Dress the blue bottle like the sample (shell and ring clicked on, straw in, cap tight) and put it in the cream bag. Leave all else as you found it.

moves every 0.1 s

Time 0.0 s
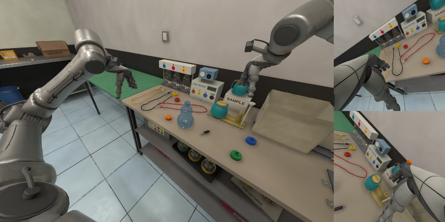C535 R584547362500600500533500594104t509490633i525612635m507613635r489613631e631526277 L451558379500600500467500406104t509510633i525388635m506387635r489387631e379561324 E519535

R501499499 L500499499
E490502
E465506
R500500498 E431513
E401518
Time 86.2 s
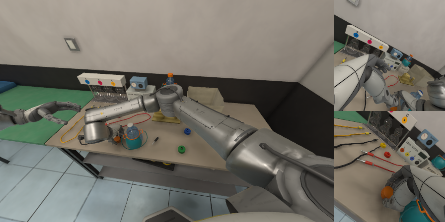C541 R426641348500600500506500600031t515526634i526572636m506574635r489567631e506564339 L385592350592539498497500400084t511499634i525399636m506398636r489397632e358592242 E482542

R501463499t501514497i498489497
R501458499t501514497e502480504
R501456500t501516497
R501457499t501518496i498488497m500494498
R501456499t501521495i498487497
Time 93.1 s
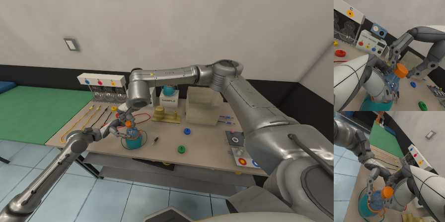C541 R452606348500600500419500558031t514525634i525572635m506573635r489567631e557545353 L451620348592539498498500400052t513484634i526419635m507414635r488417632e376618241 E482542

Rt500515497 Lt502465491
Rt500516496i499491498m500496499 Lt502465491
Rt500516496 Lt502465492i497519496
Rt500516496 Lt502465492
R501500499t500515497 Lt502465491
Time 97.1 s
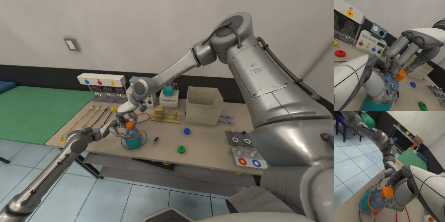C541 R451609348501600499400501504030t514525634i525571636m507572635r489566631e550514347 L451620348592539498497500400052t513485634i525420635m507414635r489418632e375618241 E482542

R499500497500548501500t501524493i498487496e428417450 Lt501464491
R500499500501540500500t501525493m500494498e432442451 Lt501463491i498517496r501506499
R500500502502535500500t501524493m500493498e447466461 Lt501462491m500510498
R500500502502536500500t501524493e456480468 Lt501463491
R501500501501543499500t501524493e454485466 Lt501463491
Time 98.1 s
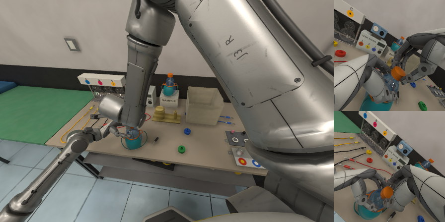C541 R453609349500600500502500600030t514525634i526571636m507573635r489566631e504485314 L452620348592539498497500400052t513485634i526419635m507414635r489417632e376618242 E482542

R500500498500514500500t501524494 Lt501464491
Rt501523494 Lt501464491
Rt501523494 Lt501464491
R499500498500500499500t501523494 Lt501464491
R500500499t501523494 Lt501464491
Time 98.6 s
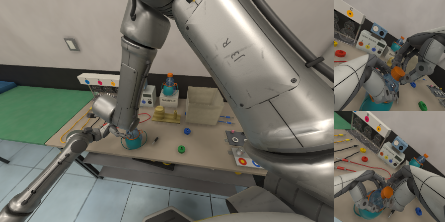C541 R452609348501600500510499600030t514526634i526571636m507573636r489566631e503487315 L451620348592539498497500400052t513485634i525420635m507415635r489418632e376618241 E482542

Rt501523494 Lt501464491
Rt501515497i498491498m500495498 Lt501464491
R501499499t500504500i500498500m500499500e504504508 Lt501464491
Rt500499500i500501500m500501500e506505510 Lt501464491
Rr500501500 Lt501464491
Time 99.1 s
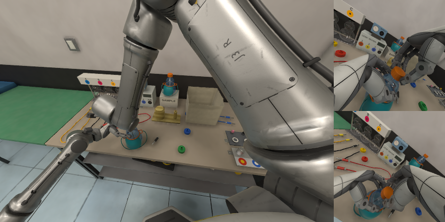C541 R452609348501600500510500600033t514524634i526573636m507574636r489566631e504487316 L452620348592539498497500400052t513485634i525420635m507415635r489418632e376618241 E482542

R501499499m500501500r500502500 Lt501464491
Rt500499500i500501500 Lt501464491
R500499499500497501500t499497500i500503500m500503500r500504500e505503507 Lt501464491
R501499500500487501500t499494499i499510499m500508499r500510500e519508522 Lt501464491
R502500500500476500500t499495500m500509499r500511500e539516539 Lt501464491
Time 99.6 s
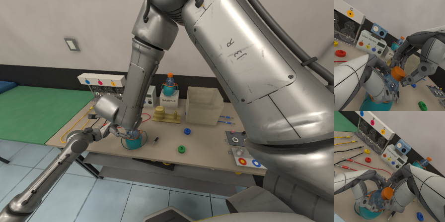C541 R452609348500600501497499600044t514520634i525579636m507580635r489573632e508489320 L452621348592539498498500400052t513485634i525419635m507414635r489418632e376619242 E482542

R502500500499462500500t500498500i499506500m500505500r500512500e554522546 Lt500464491
R501499501499453501500i500501500m500501500 Lt500464491
R501499500500448501500m500499500 Lt500464491
R502500498500447501500e550517525 Lt500464491
R502500498499447501500 Lt500464491
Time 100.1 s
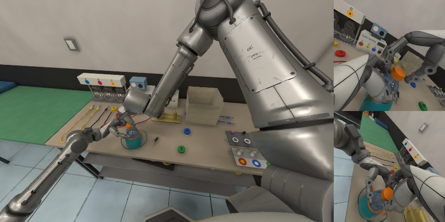C541 R451609348501600501422500563048t513519634i525582635m507583635r489583632e534497337 L451620348592539498498500400052t513485634i525419635m507414635r489418632e376618241 E482542

R502499499499448501500 Lt500464491
R502499500499448501500 Lt500464491
R501499499499447501500 Lt500464491
R501499499499447500500e498518509 Lt500464491
R502499499499448500500 Lt500464491
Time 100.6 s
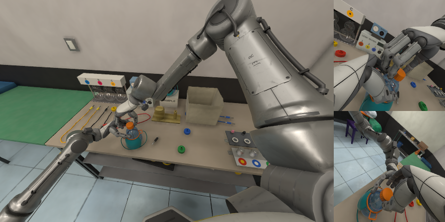C541 R451609348500600501404500474048t513519634i525582635m507583635r489583632e543505343 L451621348592539498498500400052t513485634i525419635m507414635r489418632e376619241 E482542

R503500500499448500500 Lt500464491
R502500499499448500500 Lt500464491
R501499499500448500500 Lt500464491
R501499498500448499500e461530501 Lt500464491
R501499499499447499500 Lt500464491
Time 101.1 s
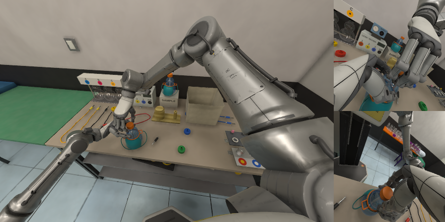C541 R452609348499600501465501406048t513519634i525582635m507583635r489583632e530516345 L452620348592539498498500400052t513485634i525419635m507414635r489418632e376618241 E482542

R501500499499447499500 Lt500464491
R501499499500448499500 Lt500464491
R501498498501448499500e451513483 Lt500464491
R501498498501448499500 Lt500464491
R501498498500451499500e466510484 Lt500464491
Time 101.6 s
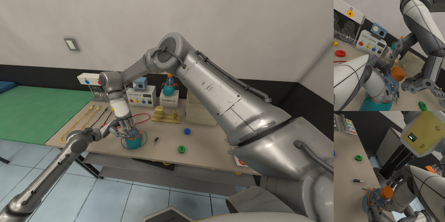C541 R452609348499600500555501416048t513519634i525582635m507583635r489583632e509524339 L452620348592539498497500400052t513485634i525419635m507414635r489418632e376618241 E482542

R501499499500460499500 Lt500464491
R502499500501472499500 Lt500464491
R501499499501485499500 Lt500464491
Lt500464491
Lt500464491
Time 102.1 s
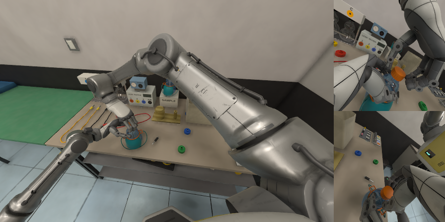C541 R452608348500600500580500440048t513519634i525582635m507583635r489583632e502524335 L452620348592539498497500400052t513485634i525419635m507414635r489418632e376618241 E482542

Lt500464491
R502499499t500503500i500498500m500498500r500497500 Lt500464491
Rt501505500i500495500m500495500r500495500 Lt500464491
Rt501505500r500495500 Lt500464491
Rt501504500i500495500m500495500r500495500 Lt500464491
Rt501504500i500495500m500495500r500495500 Lt500464491
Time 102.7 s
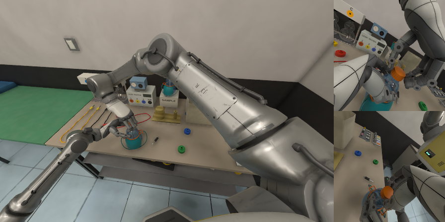C541 R452608348500600500580500440036t514524634i525577635m507577635r489576632e502524335 L452620348592539498498500400052t513485634i525419635m507414635r489418632e376618241 E482542

Ri500495500m500495500r500495500 Lt500464491
Rt501504500i499500500m500495500r500494500 Lt500464491
Rt500502500i499498500m500499500 Lt500464491
Rt502519495i499489497m500496498 Lt500464491
Rt503531490i499481495m500492497 Lt500464491
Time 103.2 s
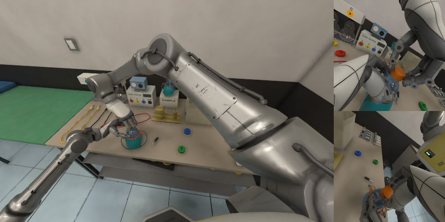C541 R452608348500600500580500440031t515527634i525574635m507574635r489570632e502524335 L452620348592539498497500400052t513485634i525419635m507414635r489418632e376618241 E482542

Rt503530490m500491497 Lt500464491
R501500499t503530490i498481495m500490497r500498500 Lt500464491
R501500499500503500500t503531489i497481494m499489496 Lt500464491
R502500499500512500500t503534487i497479493m499488496 Lt500464491
R502500499500524500500t504537485i497477492 Lt500464491
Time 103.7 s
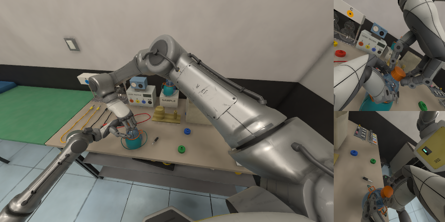C541 R452609348500600500572500431029t515528634i526574635m506573635r489568631e503525336 L452620348592539498497500400052t513485634i525420635m507415635r489418632e376619241 E482542

R502500499500538501500t504540483i497475491m500487495 Lt500464491
R501500499500547501500t504540483 Lt500464491
R501500499500550501500t504540483 Lt500464491
R501500499500551501500t504540482e540495517 Lt500464491
R501500498500552501500t504540482 Lt500464491
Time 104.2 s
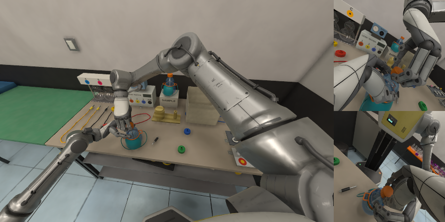C541 R452609348501600501495501400029t515529634i527574635m507573635r489568631e519525344 L451621348592539498497500400052t513485634i525420635m507415635r489418632e376619241 E482542

R501500498499552501500t504540482 Lt500463491
R501500499499551501500t504540483e544487508 Lt500463491i498517496m499511498
R501500499500551501500t504540483 Lt500463491
R500500498501551501500t504540483 Lt500463491
R500500498501551502500t504540483 Lt500463491
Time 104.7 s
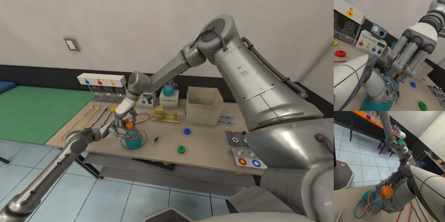C541 R451609348501600500417501444029t515528634i527573635m506573635r489568631e540516347 L451620348592539498497500400052t513485634i526420635m506415635r489418632e375618241 E482542

R500500499500551502500t504541482 Lt500463491
R500500499500552501500t504541482 Lt500463491
R500500498501551501500t505541482 Lt500463491
R500500498501551500500t505541482 Lt500463491
R500500499501552500500t505541482 L503500500t500463491
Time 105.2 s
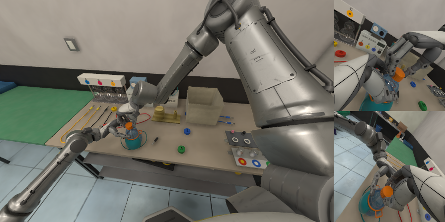C541 R452609348500600499406501533028t515528634i527573635m507573635r489568631e540500340 L451620348592539497497500400052t513485634i526420635m506415635r489417632e375618241 E482542

R499500499501552500500t505541483e461478479 Lt500463491
R500500500502552500500t505540483e468494488 Lt500464491
R502500500502549500500t505541482e476508498 Lt500464491m500512497
R503501500502540499500t505541482i494476491e478510499 Lt500465491r501508498
R502501499501529499500t505541482 Lt500465491
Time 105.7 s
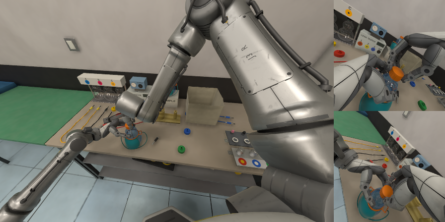C541 R452609349499600500458500591027t515528634i529573635m506571634r489568631e528496335 L451620348592539496495500400051t513484633i526420635m507414636r489415632e375618242 E482542

R501500498501516499500t505541483i493474491m500490497 Lt500465491
Rt505541482 Lt499466491r501508498
Rt505540482i494474490 Lt500465492
Rt505540483i495473490 Lt499465492
Rt504537485i496476492m500491497 Lt499477496i498511498m500509498r500505499
Rt504533487i496478492m500492497 Lt500495500i499503500m500502500r500501500
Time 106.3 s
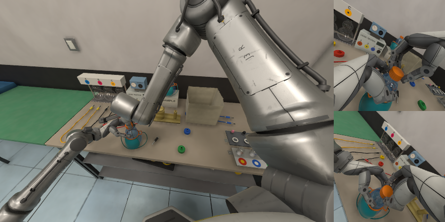C541 R452609348500600500465500594028t515529634i527574636m507571635r489568631e524496334 L451620348592539496495500400051t513484633i526420635m507414636r489415632e375618242 E482542

Rt503531489i496479493m500493498 L503500499t500501500i500499500m500499500r500499500
Rt503528490i496480494m500494498
Rt503526491i496480494 L501500500i500498500m500499500r500499500
R501500499500501500500t503525492m500495498 Lt500501500m500498500r500499500
Rt501516496i496485496m501497499 Lt499503500i500496500m500496500r500496500
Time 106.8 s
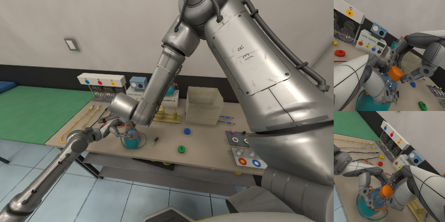C541 R452609348500600500466500594028t515529633i526575636m506571635r489568631e524496334 L452620348592539497497500400055t513487633i526418636m507412636r489413632e376618242 E482542

Rt501516496i497485496 Lt499506500i500490500m500493500r500493500
Rt502518496 Lt499509500i499488500m500491499r500491500
Rt501517495i498486496m501498499 Lt499509500i499487500m500490499r500490500
R501497499t502518495 L499498499t499508500i499489499m499490499r500489500
R501489499t502519495i498485496 L492495499t499507500i500490500m499491500r500490500
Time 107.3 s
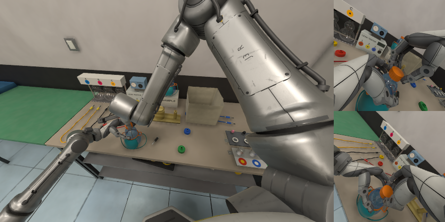C541 R452609348500600500467500594029t515528634i526575636m506572635r489568631e524496334 L451620348592539498498500400080t511497633i525402636m507399635r489400632e376618241 E482542

R501478500t501516496i497486496m501498500 L484492499r500494500
R501466499500499500500t501516496 L475487499m500498500r500498500
R501457499t501517496i497485496e512469481 L470485498m500501500
R501451499500498500500t501520494i498484495m500497499e513465476 L468483497
R501448499t502523493i497482495m500496499e515466475 L467481494
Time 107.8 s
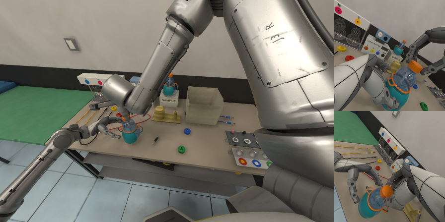C541 R452591348500600500465500594029t515528634i526575636m506572635r489568631e529482326 L438614348592539498498500400091t510502633i525396636m506395635r489394632e369612239 E482542

R502448499500498500500t502524492e515469475 L465477490
R502449499500498500500t502524493e515472475 L463474487
R502449500500498500500t502523493i498481494m501496498e515476476 L462473484
R504451501t501523493m501495498 L462473483
R508457504500498500500t501523493 L466474484
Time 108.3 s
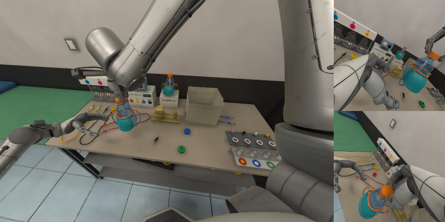C541 R452565348500600500462500593028t515529634i526575636m506571635r489568631e539468313 L418602341592539498498500400091t510502633i525396636m506395635r489394632e360602231 E482542

R514464508t501523493m501496499 L472478487
R522471513501498500500t501523493e525493495 L480484491
R529479517t501523493i496481494e529497499 L487489494
R536488521500498499500t501523493e534502504 L494494496
R536494521t501523493e532506506
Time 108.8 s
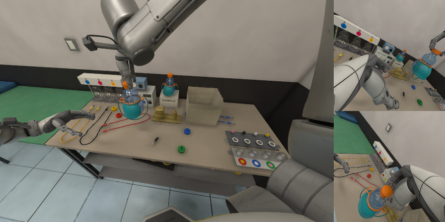C541 R464552356500600500459500591028t515529634i525575636m506572635r489568631e555465311 L408594337592539498498500400091t510502633i525396636m506395635r489394632e357597227 E482542

R523498513t501523493e518505504
R508499504t501523493e504502502
Rt501523493e498500502
Rt501523493
Rt501523493
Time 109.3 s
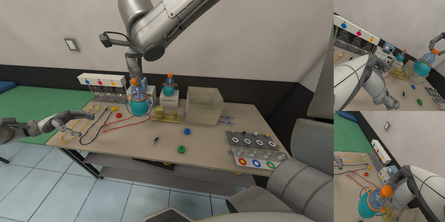C541 R469551359500600500458500591028t515529634i525575636m506572635r489568631e560466311 L407594337592539498497500400091t510502633i525396636m506395635r489394632e357597227 E482542

R507499502t501523493
R523499512500499501500t501523493
R539500523500498501500t501523493e540519515
R548501528t500523493e547523515
R549501529500499500500t500523493e542520508
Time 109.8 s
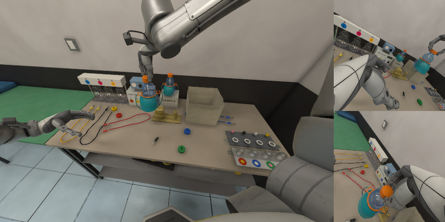C541 R482552367500600500457500590028t515529634i525575636m506572635r489568631e574472315 L408594337592539498498500400091t510502633i525396636m506395635r489394632e357597227 E482542

R546500528500498500500t500523493e541522507
R545499527500498499500t500523493e541526508
R547500528500498499500t500523493e537523504
R548500528t500523493e531518498
R547500528500498500500t500523493e531522500
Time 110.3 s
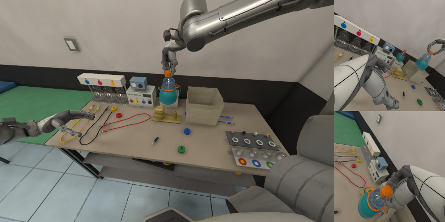C541 R506552382500600500454500589028t515529634i525575636m506572635r489568631e595483316 L407594337592539498498500400091t510502633i525396636m506395635r489394632e356597226 E482542

R546499528t500523493e530525501
R546500528501499500500t500523493e525521500
R546500528501499500500t500523493e519515497
R546500528500498500500t500523493e515513498
R546499528500498500500t500523493e512513499
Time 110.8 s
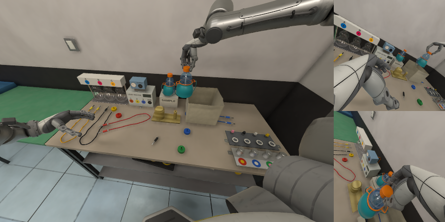C541 R530553398500600500451500587028t515529634i525575636m506572635r489568631e608493314 L407594337592539498498500400091t510502633i525396636m506395635r489394632e356597226 E482542

R546499528t499523493e510512500
R546500527501499499500t499523493e507511502
R544500526501498499500t499523493e504509504
R541499524t499523493e502509506
R533499520500499500500t499523493e499507507
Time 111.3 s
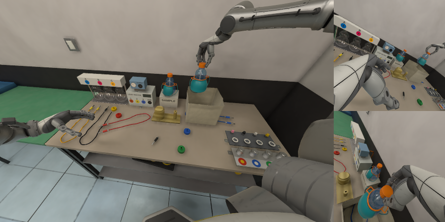C541 R554553412500600500448500586028t515529634i525575636m506572635r489568631e613499314 L407594337592539498498500400091t510502633i525396636m506395635r489394632e356597226 E482542

R525499515t499523493e497505506
R514499508t499523493
R506499502t499523493
Rt499523493
R501498499t499523493
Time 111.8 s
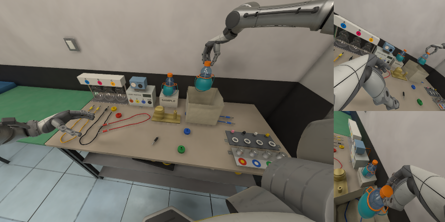C541 R561553417500600500448500585028t515529634i525575636m506572635r489568631e613500315 L407594337592539498497500400091t510502633i525396636m506395635r489394632e356597226 E482542

Rt499523493
Rt499523493
Rt499523493
Rt498523493
Rt498523493
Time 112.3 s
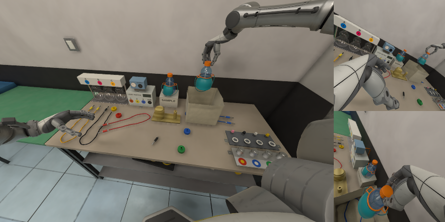C541 R561553417500600500448500585028t515529634i525575636m506572635r489568631e613500315 L407594337592539498497500400091t510502633i525396636m506395635r489394632e356597226 E482542

Rt498523493
Rt498523493
Rt498523493
R499499498t498523493
Rt498523493
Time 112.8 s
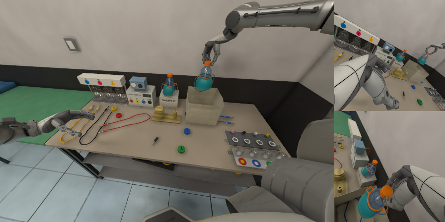C541 R561553417500600500448500585028t515529634i525575636m506572635r489568631e613500315 L407594337592539498497500400091t510502633i525396636m506395635r489394632e356597226 E482542

Rt498523493
Rt498523493
Rt498523493
Rt498523493
Rt498522493
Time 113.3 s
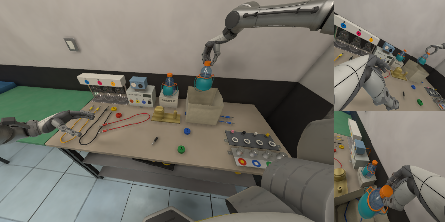C541 R561553417500600500448500585028t515529634i525575636m506572635r489568631e613500315 L407594337592539498497500400091t510502633i525396636m506395635r489394632e356597226 E482542

Rt497522493
Rt497522493
R500501499t497523493
R500510499t497523493
R500521498t497523493
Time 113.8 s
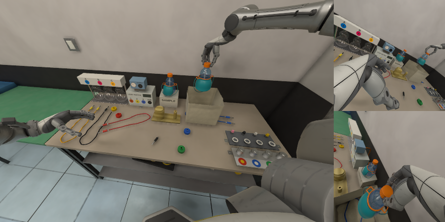C541 R561556417500600500448500585028t515529634i525575636m506572635r489568631e613501316 L407594337592539498497500400091t510502633i525396636m506395635r489394632e356597226 E482542

R501535498t497522493 L500500499
R501544499t497522493e500510507
R501551499t497522493e498510509 L500499499
R500553499t497523493e497512511
R500551498t497523493e498516512
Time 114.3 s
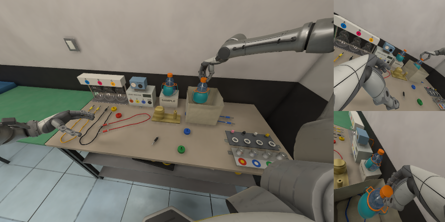C541 R561581417500600500448500585028t515529634i525575636m506572635r489568631e614506319 L407594337592539498497500400091t510502633i525396636m506395635r489394632e356597226 E482542

R500546498t497522493e500520511
R501537498t497522493
R501531498t497522493
R500527498t496522493m501497499 L500499499
R501524495t495515496i498485496m501498500
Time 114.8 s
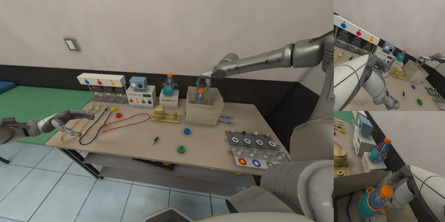C541 R561600416500600500448500585028t515529634i525575636m506572635r489568631e614514323 L407594337592539498498500400091t510502633i525396636m506395635r489394632e356597226 E482542

R502517490t495515496
R503511484t495515496e511510495
R504507481t495516496
R504507481t495516496
R502506486t495516495m501499499
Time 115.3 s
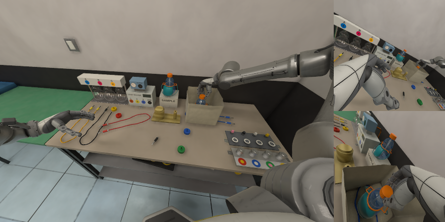C541 R562606409500600500448500585029t515528634i526574636m506571635r489568631e619518320 L407595337592539498497500400091t510502633i525396636m506395635r489394632e356597226 E482542

R501507492t495517495
R501508496t496519494i497484495m501498499
R500507498t496522493i497482494m501497499
R500503498t496523493i497481494
Rt496523493
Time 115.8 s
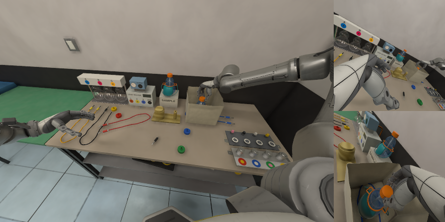C541 R563609407500600500448500585028t515528634i525574635m507571635r489568631e620520319 L407595337592539498497500400091t510502633i525396636m506395635r489394632e356597226 E482542

Rt496523493
R500500499t496523493
Rt496523493
Rt496523493
Rt497516496i498487497
Rt499505499i499496499m500499500
R500499499t500499500i500501500m500501500
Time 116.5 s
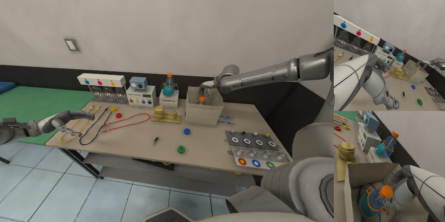C541 R563609408500600500448500585030t515527634i526575636m506571635r489568631e620520319 L407595337592539498497500400091t510502633i525396636m506395635r489394632e356597226 E482542

Rr500501500
Rt500499500i500501500m500502500r500502500
hold
Rt500497500i500503500m500504500r500504500
Rt499493500i499507500m500509500r500509500
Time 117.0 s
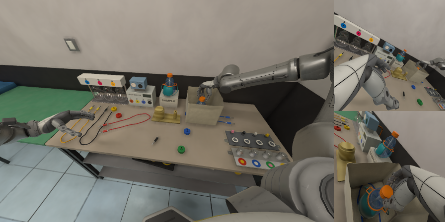C541 R563609407500600500448500585036t514525634i526578636m506575635r489571631e620520319 L407595337592539498497500400091t510502633i525396636m506395635r489394632e356597226 E482542

Rt498490500i499510500m500511501r500512500
Rt498490500i499510500m500511501r500513500
Ri500505500m500507500r500512500
hold
hold
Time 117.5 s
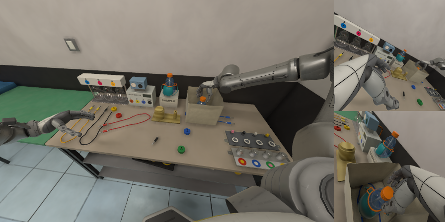C541 R563609407500600500448500585059t512513634i525588636m507588635r489589632e620520319 L407595337592539498497500400091t510502633i525396636m506395635r489394632e356597226 E482542

hold
hold
hold
R500498499
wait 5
R500498499
R500491499
